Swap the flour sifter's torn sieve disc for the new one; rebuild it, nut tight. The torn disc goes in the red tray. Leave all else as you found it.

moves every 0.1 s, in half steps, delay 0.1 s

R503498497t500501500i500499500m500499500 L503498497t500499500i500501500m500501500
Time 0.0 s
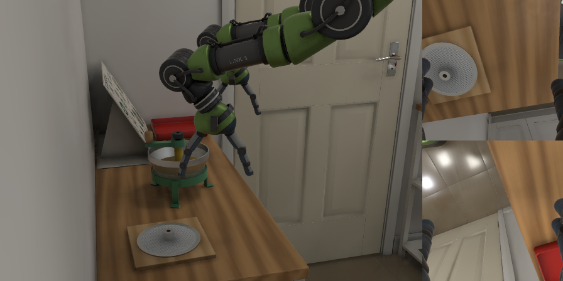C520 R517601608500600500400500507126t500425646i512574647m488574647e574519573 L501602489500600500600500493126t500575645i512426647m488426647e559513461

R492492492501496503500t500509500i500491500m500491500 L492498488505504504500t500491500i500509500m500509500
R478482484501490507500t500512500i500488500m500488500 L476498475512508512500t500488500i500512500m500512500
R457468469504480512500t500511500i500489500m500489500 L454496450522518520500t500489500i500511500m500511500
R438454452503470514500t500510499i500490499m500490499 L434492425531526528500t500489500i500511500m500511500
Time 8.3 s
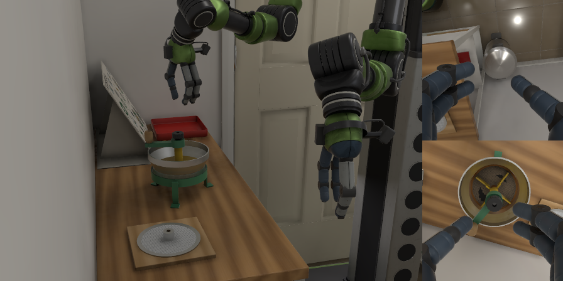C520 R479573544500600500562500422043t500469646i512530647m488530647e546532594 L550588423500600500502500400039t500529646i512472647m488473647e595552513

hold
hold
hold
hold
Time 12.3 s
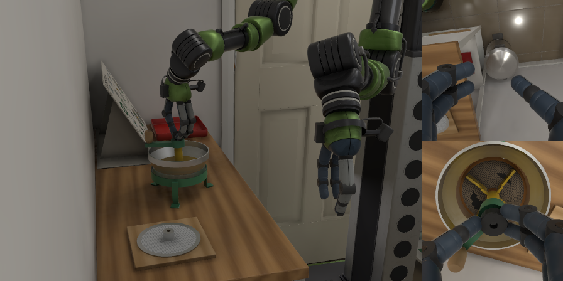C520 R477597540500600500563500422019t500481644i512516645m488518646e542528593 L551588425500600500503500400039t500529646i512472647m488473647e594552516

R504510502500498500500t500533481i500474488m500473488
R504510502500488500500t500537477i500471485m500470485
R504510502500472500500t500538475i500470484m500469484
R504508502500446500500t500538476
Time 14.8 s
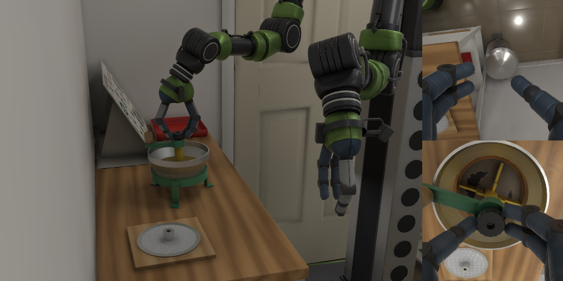C520 R477597540502600500596498528026t500476644i512519645m488520645e552543610 L551589425500600500503500400039t500529646i512472647m488473647e594552516

R500496504502642501500
R500496504504644502500t500498501i500499501m500499501
R500496504504642502500t500500501i500501501m500501501
R500496504504634502500t500504500i500498500m500498500
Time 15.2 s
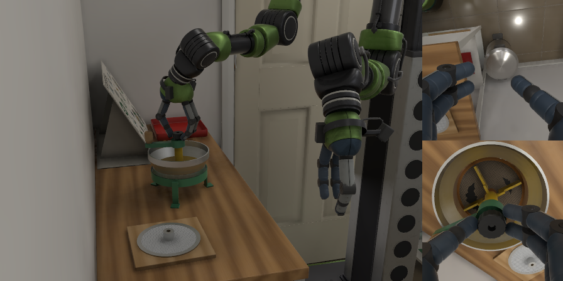C520 R477597540501600499586498449027t500475644i512519646m488520646e547536600 L551588425500600500503500400039t500529646i512472647m488473647e594552516

R500494504504596502500t500510497i500494498m500493498
R500494504502544501500t500501501i500499501m500498501
R502496505500476500500t500500501i500500501m500499500
R503496503498420499500t500504499i500497499m500495498
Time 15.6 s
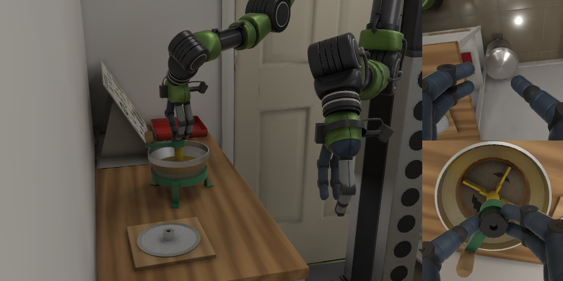C520 R477597540500600500551500414024t500478645i512518646m488520647e540525591 L551589425500600500503500400039t500529646i512472647m488473647e594552516

R503498503500386500500t500507498i500495498m500493498
R503498503500372500500t500508497i500494498m500494498
R501498503499370502500t500509497m500494498
R501498503499368502500t500510496i500495498m500493498
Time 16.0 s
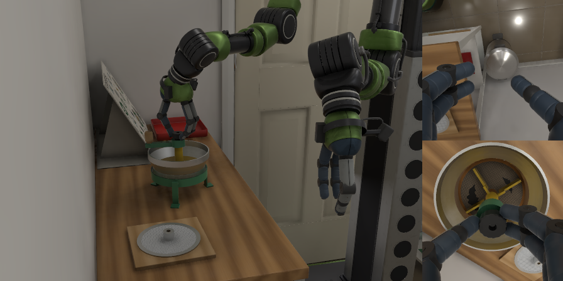C520 R477597540502600500592498460021t500478645i512516645m488518646e547535599 L551588426500600500503500400039t500529646i512472647m488473647e594552516

R503498503497368501500
R503496503497376503500t500509497
R503496503497412503500t500503500i500499500m500498500
R503496503497460503500t500499500i500501500m500502500
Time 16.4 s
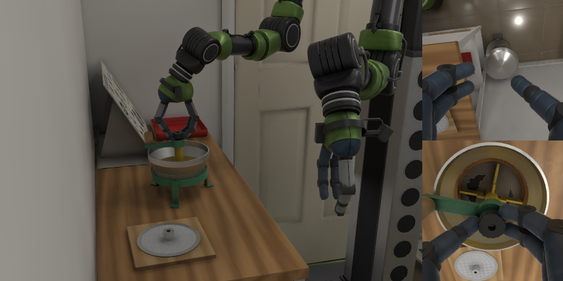C520 R477597540501600501595499532021t500478644i512515645m488517646e551542609 L551589425500600500503500400039t500529646i512472647m488473647e594552516

R504498502498528499500t500498500i500503500m500503500
R504498502498586499500t500498500i500504500m500504500
R502498501500624500500
R502498501502638501500
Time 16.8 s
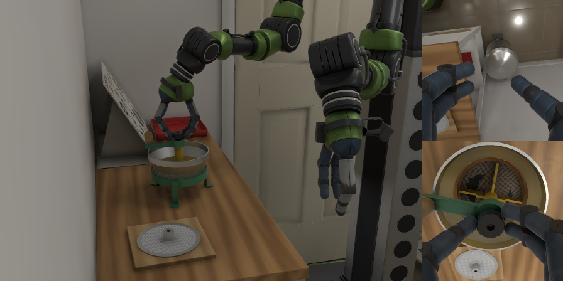C520 R477597541502600500599499515027t500475645i512518645m488521646e552542609 L551588425500600500503500400039t500529646i512472647m488473647e594552516

R499498502502642501500
R499498502502642501500t500503500i500499501m500497500
R499496502502642501500t500504500
R500496504504634500500t500504500
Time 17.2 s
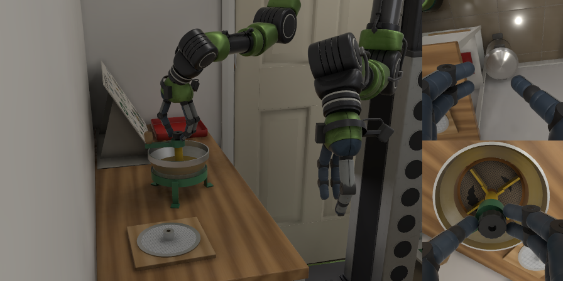C520 R477597540501600499579498438027t500476645i512519646m488521646e546534598 L551588425500600500503500400039t500529646i512472647m488473647e594552516

R502494505504596500500t500499500i500501500m500501500
R502494505504552500500t500504499i500498499m500498499
Rt500508497i500494498m500494498
R502496505500504500500t500511497i500492498m500491498
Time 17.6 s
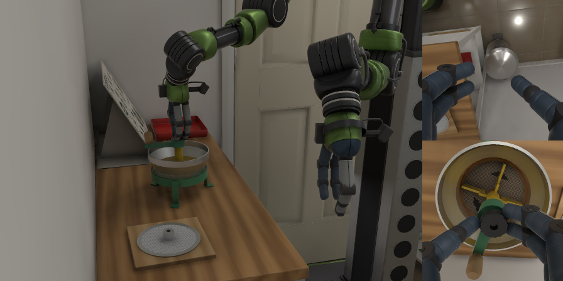C520 R477597540500600500537500407024t500478645i512519646m488520646e538522589 L551589425500600500503500400039t500529646i512472647m488473647e594552516

Rt500507498i500494499m500493499
Rt500507498i500494498m500493498
Ri500493498m500492498
R503498503500478500500t500507498
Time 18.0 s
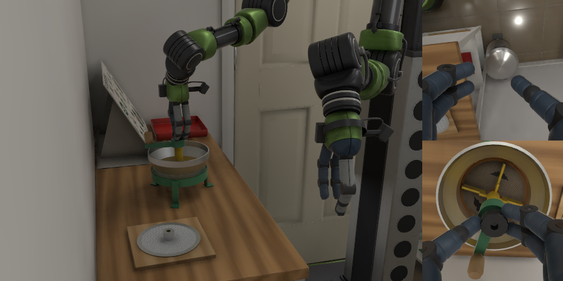C520 R477597540500600500536500407021t500480644i512518646m488520646e537521589 L551588425500600500503500400039t500529646i512472647m488473647e594552516

R501498503497440501500t500508497m500491497
R501498503497406501500i500492497
R501498503499386502500t500510497m500491497
R501498503499380502500t500511496i500491497m500490497
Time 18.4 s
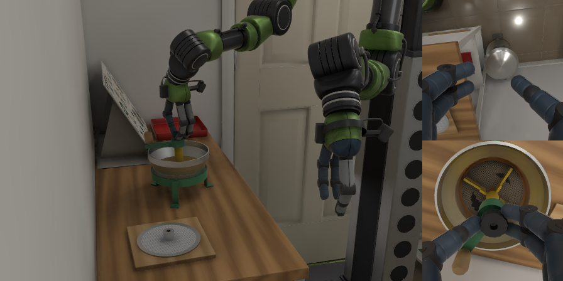C520 R477597540501600499566499425021t500480644i512517646m488519646e542528593 L551588425500600500503500400039t500529646i512472647m488473647e594552516

R502498501499378502500
R502498501499376502500
R502496501499376502500m500491497
R504496502499376502500
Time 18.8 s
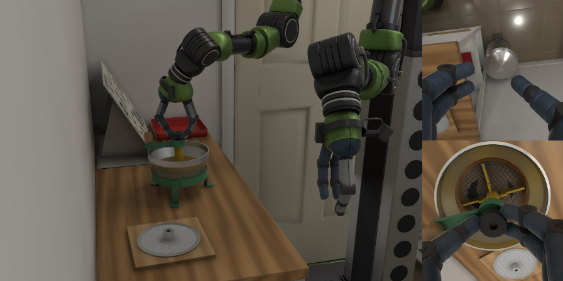C520 R476597540501600500599499487020t500480644i512517646m488518646e549538603 L551588425500600500503500400039t500529646i512472647m488473647e594552516

R504498500497378501500
R504496500497400503500t500506498i500496499m500496499
R504494502495438502500t500501500i500501500m500501500
R504494502497496501500t500499500i500502500m500502500
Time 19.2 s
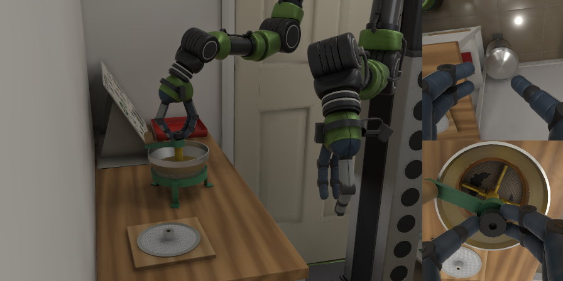C520 R476597540500600501587500550021t500479645i512517646m488518646e552543611 L551588425500600500503500400039t500529646i512472647m488473647e594552516

R506494502498556499500t500498500i500503500m500503500
R506496502501602498500t500498500i500503500m500503500
R504496502500624500500
R501496503500632500500
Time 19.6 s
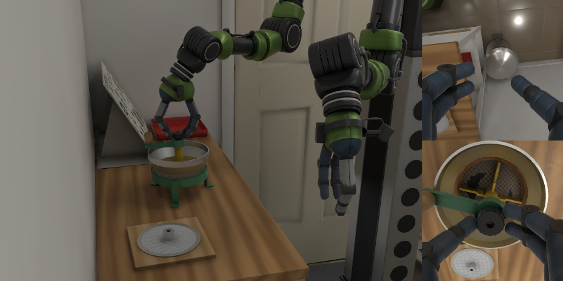C520 R477596540501600500598499521028t500475645i512520646m488521646e552543609 L551588425500600500503500400039t500529646i512472647m488473647e594552516

R501496503499634502500t500501499
R501496503502634501500
R501496503502634501500
R499496502502634501500t500499500
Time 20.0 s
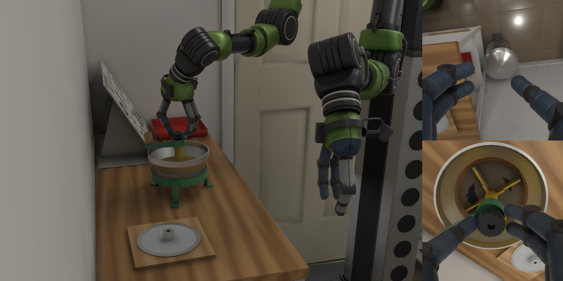C520 R477596540501600499584499446029t500475644i512520646m488522646e548536600 L551588425500600500503500400039t500529646i512472647m488473647e594552516

R501496503502634501500t500503500i500498500m500497500
R500496504503610499500t500507499i500495499m500494499
R502496505501568498500t500501501i500498500m500498500
R502496505500506500500t500501500
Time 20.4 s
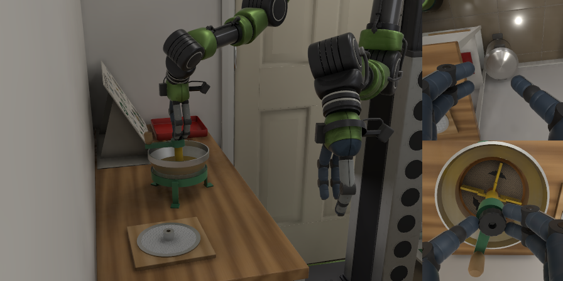C520 R477596540500600500528500404024t500478644i512518646m488519646e537521589 L551589425500600500503500400039t500529646i512472647m488473647e594552516

R503496503500444500500t500504499i500497499m500496499
R503496503500398500500t500510496i500493497m500492497
R503496503500374500500m500492497
R501496503499368502500t500511496i500493498m500491497
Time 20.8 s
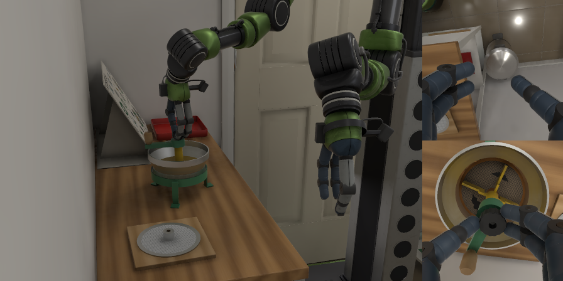C520 R477596540501600500555499417022t500478644i512516645m488518646e540525591 L551588426500600500503500400039t500529646i512472647m488473647e594552516

R501496503499366502500m500492498
R504496502499366502500i500494499
R504496502498364504500
R504496502497364503500
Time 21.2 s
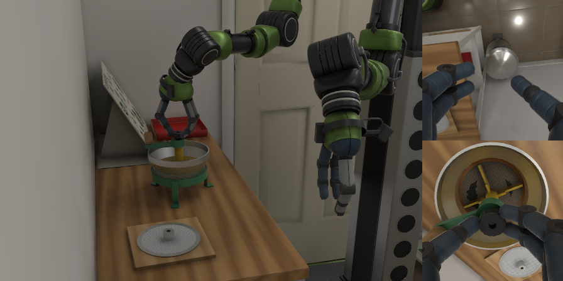C520 R477596540502600500598499479021t500479644i512516645m488518646e548537602 L551588425500600500503500400039t500529646i512472647m488473647e594552516

R503498503497364503500
R502496501497390503500t500506499i500497499m500496499
R501498503497432503500t500501500i500501500m500501500
R504496502497494501500t500499500i500502500m500502500
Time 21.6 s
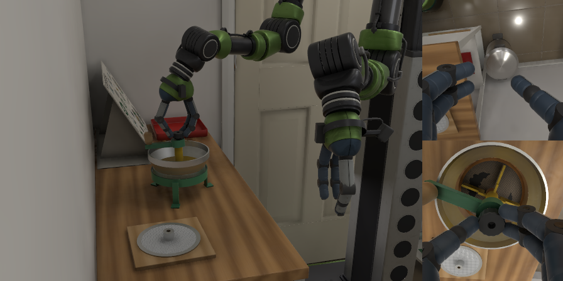C520 R477596540500600501587499549021t500477645i512515645m488517646e552543611 L551588425500600500503500400039t500529646i512472647m488473647e594552516

R504498502498556499500t500498500i500503500m500503500
R504498502498600499500
R502498501500624500500t500500499
R499498502500632500500
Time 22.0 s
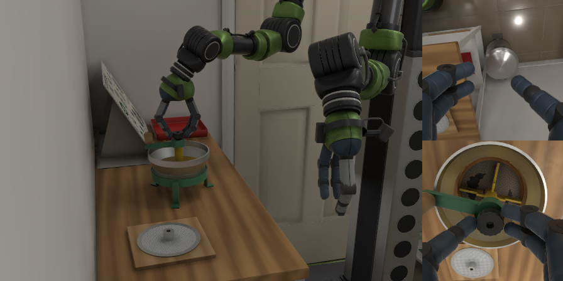C520 R477596540501600500598499521027t500475645i512518645m488520646e552543609 L551588425500600500503500400039t500529646i512472647m488473647e594552516

R499498502502634501500t500501499
R499498502502634501500
R501496503502634501500i500504500m500503500
R501496503502634501500t500502501i500500501m500498500
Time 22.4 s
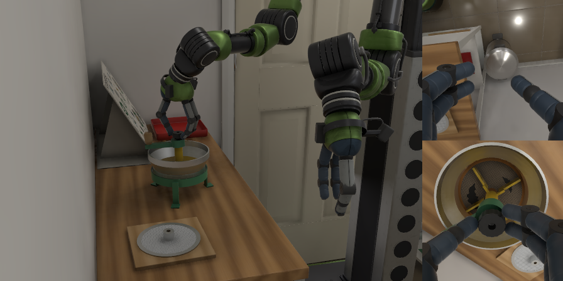C520 R477596540501600499584499446027t500475644i512519645m488520646e547535600 L551588425500600500503500400039t500529646i512472647m488473647e594552516

R501496503502634501500i500499501
R500494504502610501500
R502494505503568499500t500503501
R502496505501530498500t500503499i500498499m500498499
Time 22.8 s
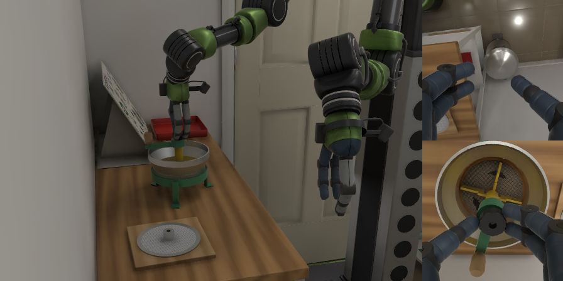C520 R477596540500600500528500404025t500477645i512519646m488520646e537521589 L551589425500600500503500400039t500529646i512472647m488473647e594552516

R502496505t500506498i500495498m500494498
Rt500506497i500494498
Rt500507498i500493498m500492498
R503496503500492500500t500507498i500492498m500491498
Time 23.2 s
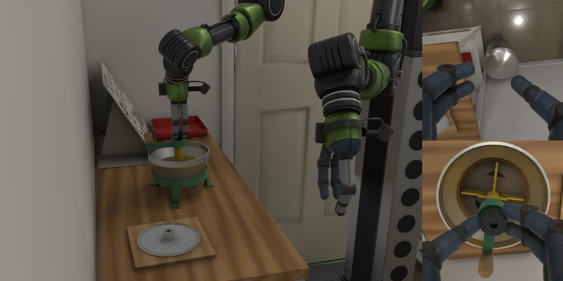C520 R477596540500600500520500402022t500480644i512518646m488519646e535517587 L551588425500600500503500400039t500529646i512472647m488473647e594552516

R501496503499456502500t500508497i500491497m500490497
R501496503499414502500t500509497i500491497m500490497
R503496503499382502500t500510497i500491497m500490497
R501496503499370502500
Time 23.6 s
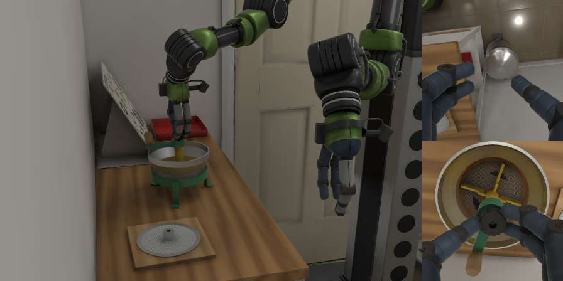C520 R477596540501600499548499412021t500479644i512517646m488518646e538523590 L551589425500600500503500400039t500529646i512472647m488473647e594552516

R501496503501368503500
R501496503501366503500
R504496502499366502500
R504496502499366502500
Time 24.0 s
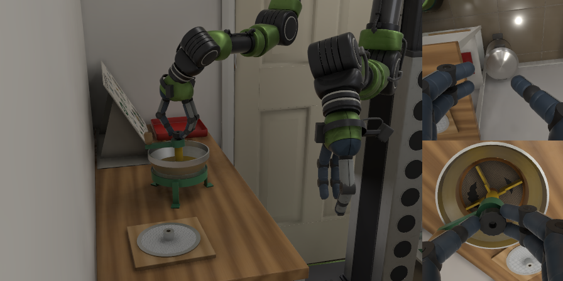C520 R477596540501600500596499471021t500479644i512516646m488517646e548536600 L551588425500600500503500400039t500529646i512472647m488473647e594552516

R504496502497366501500
R504496502497374501500t500509497i500495498m500494498
R504496502497410503500t500503499i500498499m500498499
R504496502497460501500t500499500i500501500m500501500
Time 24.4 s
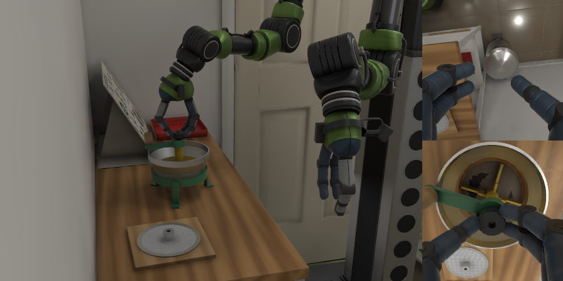C520 R477596540500600501590499544021t500478645i512516646m488517646e552543610 L551588425500600500503500400039t500529646i512472647m488473647e594552516

R504496502498526499500t500498500i500502500m500502500
R504498502498580499500t500497500i500504500m500504500
R504498502498616499500i500503500m500503500
R501500503500630500500
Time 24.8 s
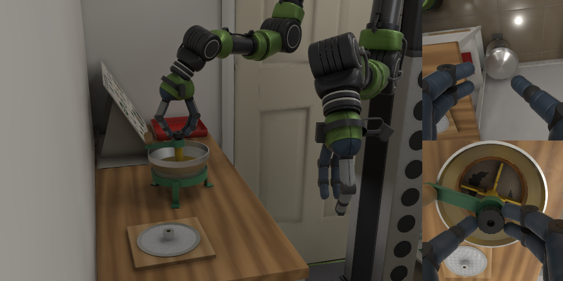C520 R477596540500600500595500530027t500475645i512519646m488520646e552543610 L551588425500600500503500400039t500529646i512472647m488473647e594552516

R499498502500634500500
R499498502502634501500
R501496503502634501500i500503500m500502500
R501496503502634501500t500503501i500498501m500497501
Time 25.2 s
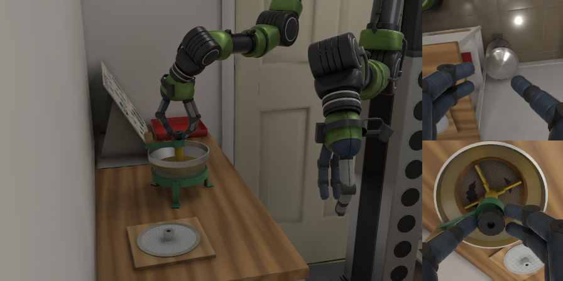C520 R477596540501600499589499455029t500474645i512520646m488521646e548537601 L551588425500600500503500400039t500529646i512472647m488473647e594552516

R501496503502634501500t500504501
R503496503502626501500m500496500
R502494505502590501500t500501500i500499500m500499500
R502496505500540500500t500504499i500498499m500497499
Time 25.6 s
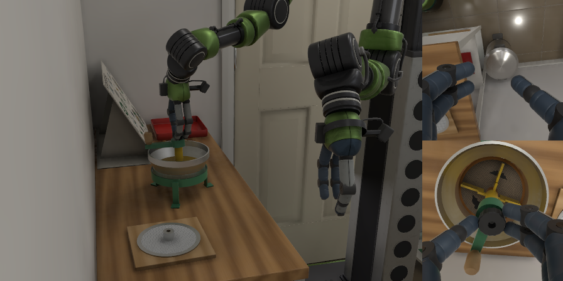C520 R477596540499600500533500406025t500477646i512519647m488519647e539523590 L551589425500600500503500400039t500529646i512472647m488473647e594552516

R502496505501472498500t500508497i500495498m500494498
R503498503501418498500t500507497
R503496503500384500500t500507497i500495498
R503496503499370502500t500508497i500495498m500493497
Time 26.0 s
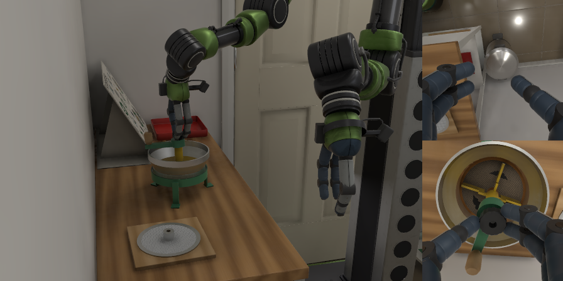C520 R477596540500600500548500412022t500478645i512517646m488518647e539523589 L551589425500600500503500400039t500529646i512472647m488473647e594552516

R503496503499366502500t500509497i500494498m500493497
R503496503501364503500t500510497i500494498m500492497
R503496503499364502500t500511496i500494498m500492497
R503496503499364502500
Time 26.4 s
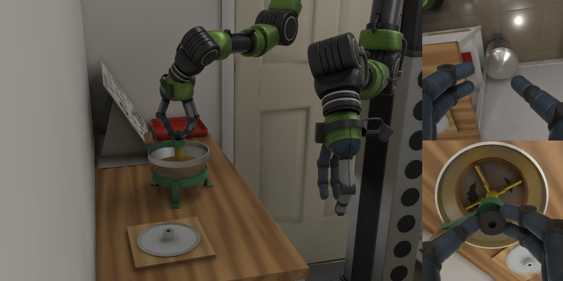C520 R477596540501600500595499470021t500478645i512516645m488517646e548536600 L551588425500600500503500400039t500529646i512472647m488473647e594552516

R503496503499364502500
R503496503498372504500t500508497i500496498m500494498
R503494503497410503500t500503499i500499499m500498499
R503496503497460503500t500499500i500501500m500501500
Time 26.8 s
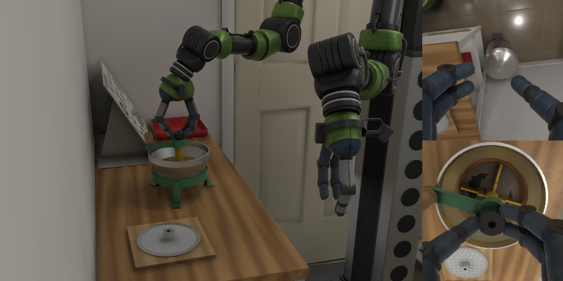C520 R477596540500600501590499544021t500478645i512516645m488517646e552543610 L551589425500600500503500400039t500529646i512472647m488473647e594552516

R503496503497526501500t500499500i500503500m500503500
R503498503498580499500t500498500i500504500m500504500
R501498503498614499500
R499498502500630500500
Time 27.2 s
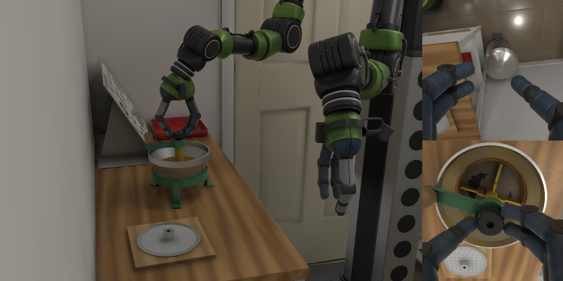C520 R477596540501600500596499530027t500474645i512519645m488520646e552543610 L551588426500600500503500400039t500529646i512472647m488473647e594552516

R500496500499632502500
R500496500501634503500
R499496502502634501500t500501500i500503501m500503500
R499496502502634501500t500503501i500499502m500497501
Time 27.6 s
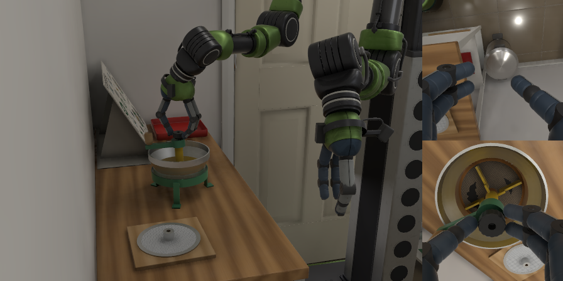C520 R477596540500600499589499455029t500475645i512520645m488521646e549537601 L551588425500600500503500400039t500529646i512472647m488473647e594552516

R501496503500634500500
R501496503502626501500t500504501i500497501
R502494505502590501500t500501500i500499500m500499500
R501494507503548499500t500505498i500496498m500496498
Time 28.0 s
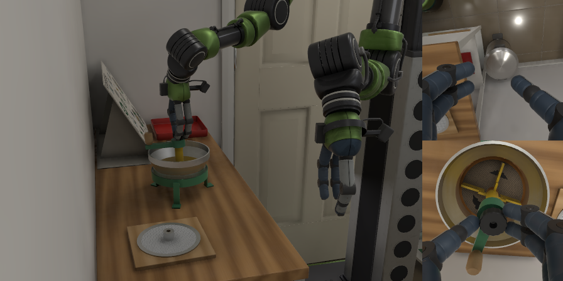C520 R477596540499600499533500406025t500477646i512519647m488520647e539524590 L551589425500600500503500400039t500529646i512472647m488473647e594552516

Rt500509496i500493497m500493497
R502496505t500511496i500491497m500491497
Ri500490497m500490497
Rt500509497m500489497
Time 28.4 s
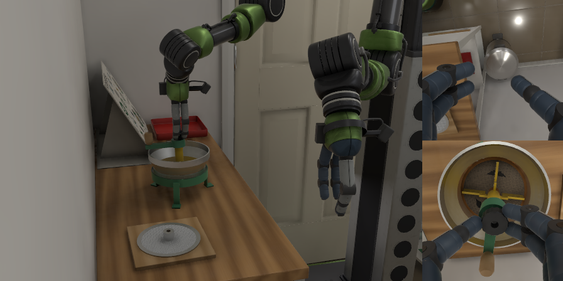C520 R477596540500600500521500402021t500481644i512519646m488520647e535518587 L551589425500600500503500400039t500529646i512472647m488473647e594552516

R501496503498476499500
R501496503498436499500
R501496503497396501500
R501496503499374502500t500506499i500494498m500493498
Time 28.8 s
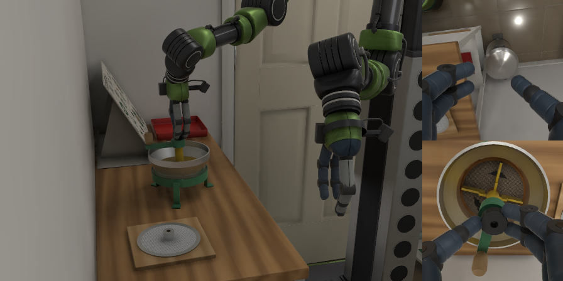C520 R477596540501600499540499408021t500480644i512518646m488519647e537521588 L551589425500600500503500400039t500529646i512472647m488473647e594552516

R501496503499368502500t500506498m500494498
R500496500501366503500t500507498m500493498
R500498500499366502500t500509497i500493497m500492497
R502498501498366504500t500510496i500492497m500491497
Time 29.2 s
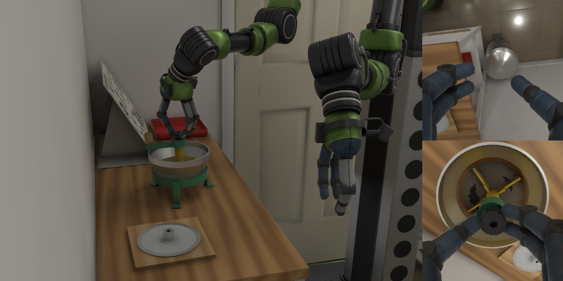C520 R477596540501600500592499462021t500480645i512518646m488519647e547535599 L551588425500600500503500400039t500529646i512472647m488473647e594552516

R502496501497366503500t500509497i500493498m500493497
R503496499497366503500t500507498i500495498m500494498
R503496499498390504500t500504499i500497499m500497499
R504496502497432501500t500501500i500501500m500500501
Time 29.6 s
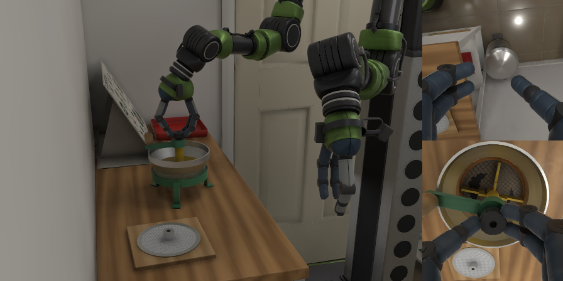C520 R477596540501600500593499538021t500479645i512518646m488518646e552542609 L551588426500600500503500400039t500529646i512472647m488473647e594552516

R504496502497494501500t500499500i500501500m500502500
R506498502498556499500t500497500i500502500m500503500
R506500502501602498500t500497500i500503500m500503500
R503500503501626498500m500503500
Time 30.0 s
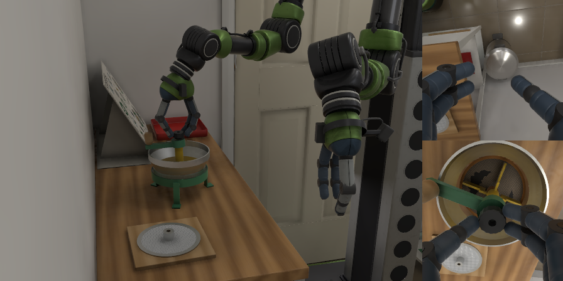C520 R477596539500600499592500538026t500476645i512519646m488521647e552543611 L551588425500600500503500400039t500529646i512472647m488473647e594552516

R500498504500632500500
R500498504502634501500
R501496503502634501500
R499496502502634501500t500501499
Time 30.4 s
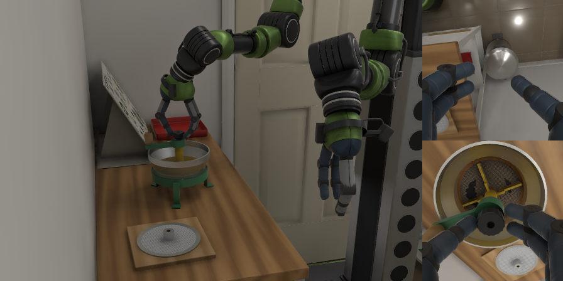C520 R477596540501600499593499464030t500475645i512522646m488523647e549538602 L551588425500600500503500400039t500529646i512472647m488473647e594552516

R501496503502634501500t500501500i500499500m500499500
R501496503502634501500t500505499i500496499m500495499
R500496504503610499500t500503501i500496500m500495500
R500496504503568499500t500501501
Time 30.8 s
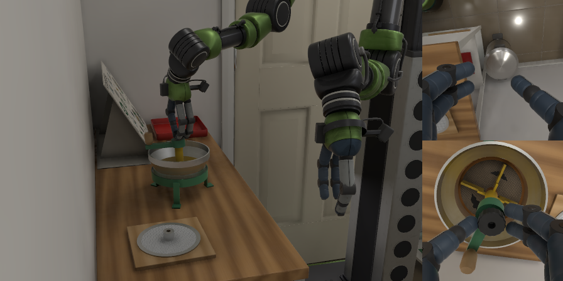C520 R477596539500600499540499409026t500477645i512520646m488521646e540525591 L551589425500600500503500400039t500529646i512472647m488473647e594552516

R502496505501506498500t500503499i500499499m500498499
R503496503500444500500t500508497i500496498m500495498
R505496504497398501500t500512495i500493497m500492496
R503496503499374502500t500510496m500493497
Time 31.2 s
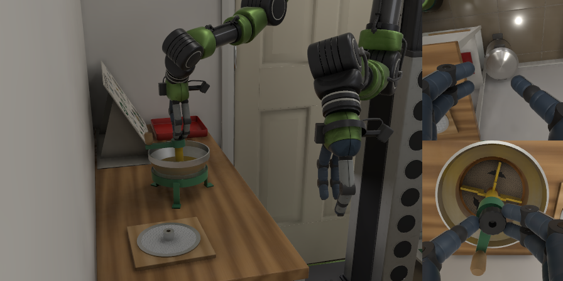C520 R477596539501600500540499408022t500478645i512518645m488518646e537520588 L551589425500600500503500400039t500529646i512472647m488473647e594552516

R503496503499366502500t500511496i500492498m500492498
R503496503501364503500
R504496502499364502500
R503496503498366504500t500511497
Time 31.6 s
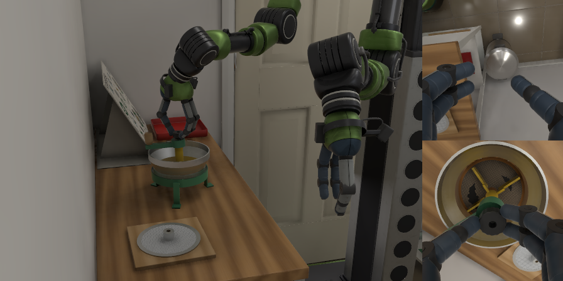C520 R477596540501600500592499461021t500479644i512516645m488517646e547535599 L551588425500600500503500400039t500529646i512472647m488473647e594552516

R503496503498366504500
R503496503497366503500
R502496501497388503500t500506498i500497499m500497499
R501496503497430503500t500501499i500501500m500501500
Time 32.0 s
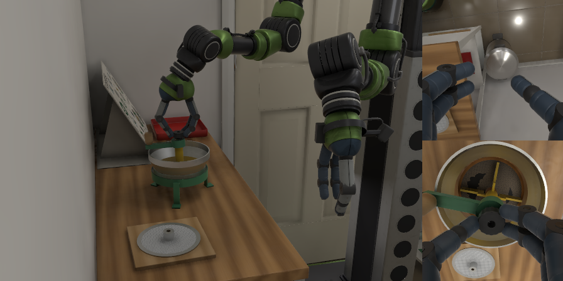C520 R477596540501600501593499537021t500478645i512516645m488516646e552542609 L551588425500600500503500400039t500529646i512472647m488473647e594552516

R502496501497492501500t500499500i500502500m500502500
R504496502498556499500t500498500i500503500m500503500
R504498502500602500500t500498500
R501498503500624500500m500502500
